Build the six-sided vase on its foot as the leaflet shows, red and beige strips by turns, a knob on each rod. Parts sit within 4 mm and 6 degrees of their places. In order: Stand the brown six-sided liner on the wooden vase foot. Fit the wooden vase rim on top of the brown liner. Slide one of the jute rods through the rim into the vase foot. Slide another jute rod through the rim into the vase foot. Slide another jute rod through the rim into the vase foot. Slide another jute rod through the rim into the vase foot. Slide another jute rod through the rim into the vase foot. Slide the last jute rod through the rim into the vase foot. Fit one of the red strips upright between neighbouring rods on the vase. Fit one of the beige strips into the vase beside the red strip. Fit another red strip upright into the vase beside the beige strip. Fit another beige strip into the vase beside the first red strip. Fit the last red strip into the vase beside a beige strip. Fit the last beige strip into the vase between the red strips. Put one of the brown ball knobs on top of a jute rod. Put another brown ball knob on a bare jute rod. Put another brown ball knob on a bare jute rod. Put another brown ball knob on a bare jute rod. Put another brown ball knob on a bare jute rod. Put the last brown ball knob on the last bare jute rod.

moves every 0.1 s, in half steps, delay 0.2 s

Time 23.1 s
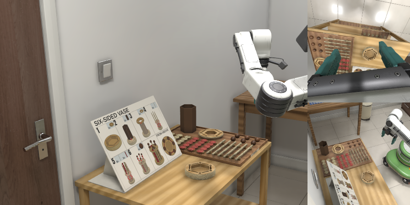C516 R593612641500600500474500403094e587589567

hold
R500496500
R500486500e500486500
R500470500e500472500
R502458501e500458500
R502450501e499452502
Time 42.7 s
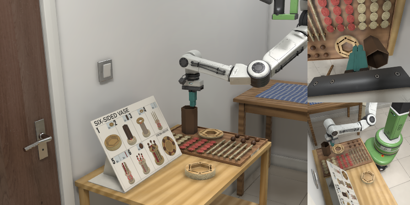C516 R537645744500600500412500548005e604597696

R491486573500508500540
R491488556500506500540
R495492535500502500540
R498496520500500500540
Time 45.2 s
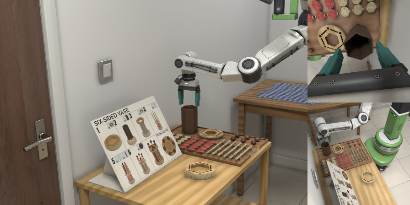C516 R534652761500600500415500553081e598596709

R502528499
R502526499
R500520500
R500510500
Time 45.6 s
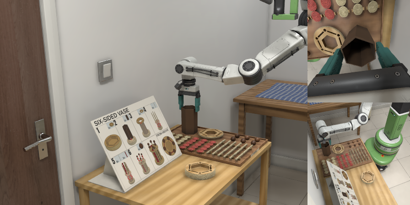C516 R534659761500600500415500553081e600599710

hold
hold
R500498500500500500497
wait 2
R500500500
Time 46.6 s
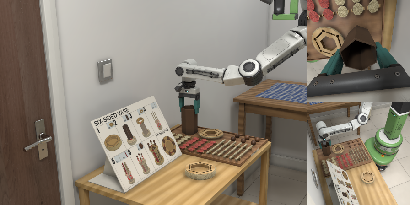C516 R534660761500600500415500553075e600599711

R500500500500500500497
hold
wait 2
R500492500
R500476500
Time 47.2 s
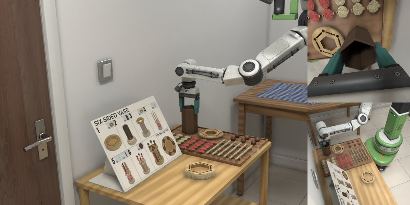C516 R534661761500600500415500553073e600599711

R503454495
R504434480e496480470
R507434458500496500500e503480453
R511456427500492500500
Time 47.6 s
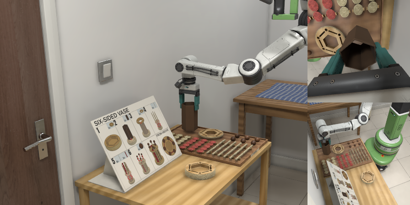C516 R535652759500600500415500553073e599597707

R516482404500490500500
R517496393500488500500
R517502393500488500500
R517504393499488498500
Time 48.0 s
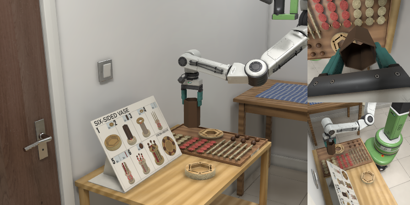C516 R537646741499600500412499547073e605598694

R519504392499488498500
R517502393500488500500
R517502393500488500500
R514502392500488500500
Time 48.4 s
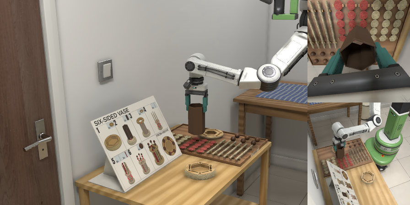C516 R541647721500600500408500540073e613600684

R510502391500488500500
R505502391498488501500e526486459
R500502392497488499500
R495502392499488498500
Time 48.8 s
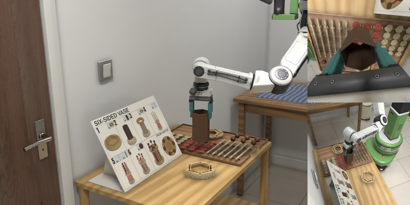C516 R543648694499600500405499530073e623600673

R489504394500488500500
R487502393501488502500
R483502394500488500500
R483502394498488501500
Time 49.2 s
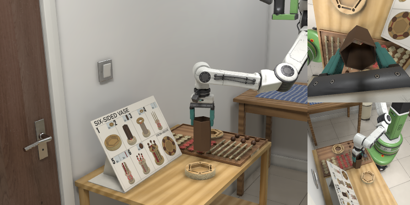C516 R542648674500600500403500523073e624596668

R483504398498490501500
R484506408498490501500
R486510427498492501500
R491514454
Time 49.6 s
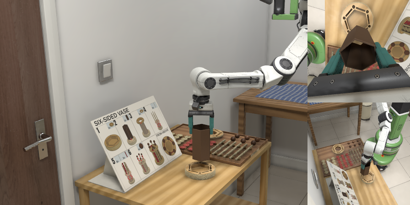C516 R538650650500600500401500514073e619586666

R494512477501498502500
R497506491
hold
R498500501498500501500
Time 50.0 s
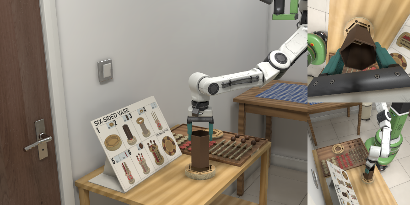C516 R536652643500600501401500511073e615583667

hold
hold
hold
R500502500
R500506500
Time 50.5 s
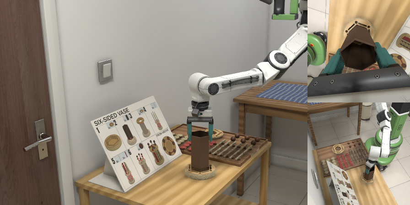C516 R536652643499600500401499511073e615583668

R501508502
R501510502502500499500
R500510500
R500510500
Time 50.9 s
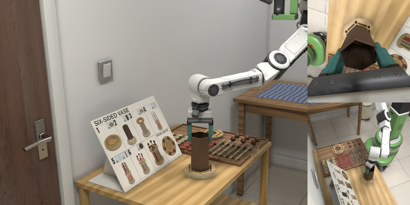C516 R536654643500600500401500511073e614583668

R500510500
R500512500
R500510500
R502510499
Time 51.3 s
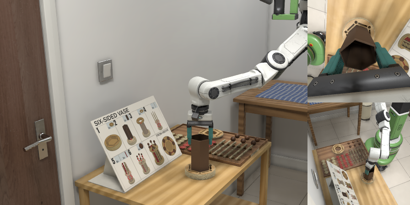C516 R536657643500600501401500511073e613583669

R502510499
R500508500
hold
hold
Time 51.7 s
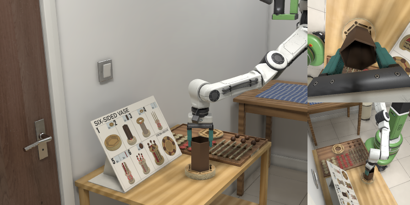C516 R536659643500600501401500511073e613583670

R502500499502498499512
hold
R500500500499500498500
hold
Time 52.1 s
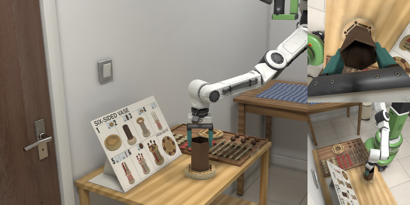C516 R536659643500600502401500510072e612583670

hold
hold
hold
R500488500
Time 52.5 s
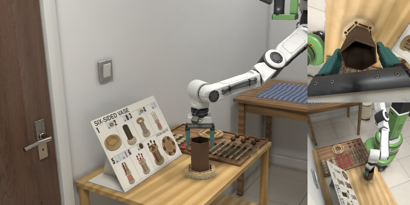C516 R536659643501600501401501511084e612582671

R500468500500500500497
R503446508
R510430522500502500500e535502467
R519442551500508500497e545520470
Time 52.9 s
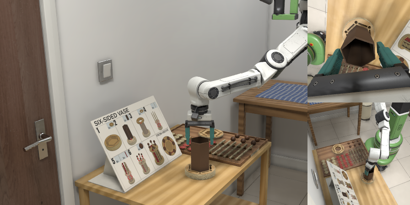C516 R536654643501600501401500511084e613582670

R529472581502512499500e549542483
R535496602502514499497e547554497
R538502607500514500500
R538508607500516500497
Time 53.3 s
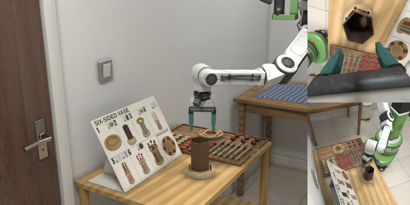C516 R541645659500600501402500518075e624590664

R536514608502516499500
R536518606501516497497
R536524606501514497500
R535530604502514499497
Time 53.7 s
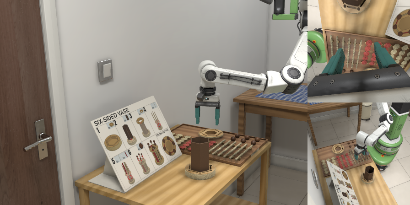C516 R549648681500600500404500529069e631600667

R535536602500514500500e513536527
R536538600500516500497
R536538600500516500500
R534538600500514500497
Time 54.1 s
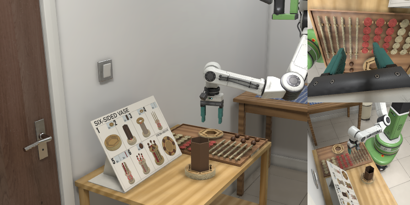C516 R557655703500600500408500540063e633608673

R534538600500514500500
R533540599502516499497
R533544597502514499500
R529550585500512500497
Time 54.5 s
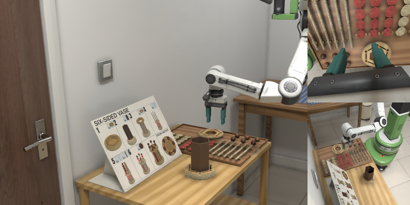C516 R563662722500600500412500548057e634614679

R525556568500510500500
R517552543500508500497
R508542523
R503524508
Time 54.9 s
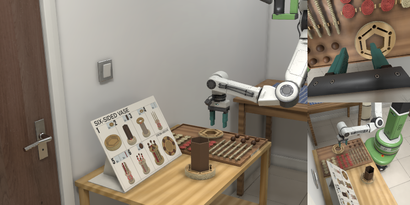C516 R569675739500600500417500556051e635621689

R501510502
hold
hold
R500500500
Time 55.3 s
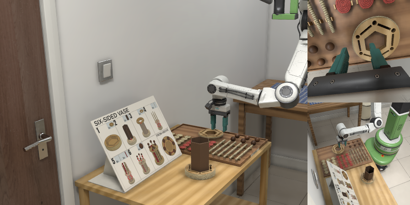C516 R569678740500600500417500556051e636622690

R500512500
R500526500
R502532499
R500530500
R499524498
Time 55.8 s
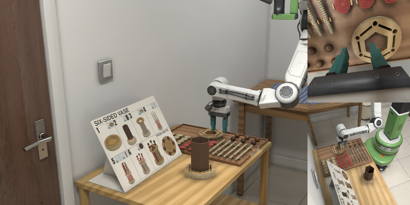C516 R569682740500600500417500556051e637623691

R500518500
R500510500
hold
R500500500
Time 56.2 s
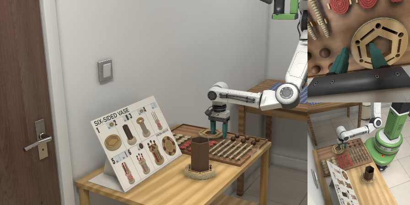C516 R569687740500600500417500556051e637623692

R500500500500500500496
hold
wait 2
R502498499500500500496
hold
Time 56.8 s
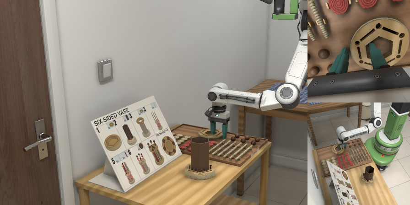C516 R569687740500600500417500556047e637623692

R500500500500500500496
hold
R500500500500500500496
hold
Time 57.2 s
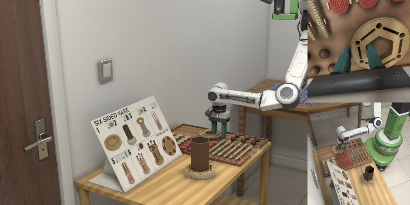C516 R569687740500600500417500556040e637623692

R500498500500500500496
hold
R500498500500500500496
hold
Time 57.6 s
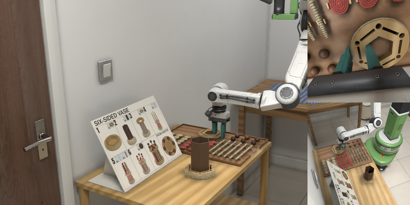C516 R569687740500600500417500556034e637623692

R500496500500500500496
R500482500
R499462498
R496438487500498500500
R490424470500494500500
